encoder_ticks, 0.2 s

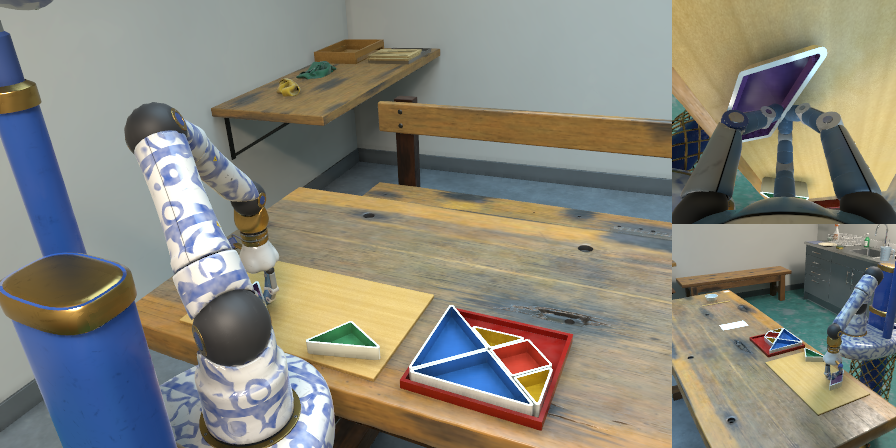R joints -64 41 -38 110 38 42 48, 422 248 40, 0 1 -100, 71 -71 -1, 0, tips 0 -9 145, 6 4 145, -4 4 145. Torso joints 479. Base. Camera -468 -534 790, 75 48 -44, 50 -86 -9
1324,2515,1619,3302,2484,2521,2592,0,0,-9,145,6,4,145,-4,4,145,479,0,0,2048

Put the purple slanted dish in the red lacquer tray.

1324,2511,1617,3304,2483,2523,2591,40,0,20,123,-27,-16,110,29,-17,109,479,0,0,2048
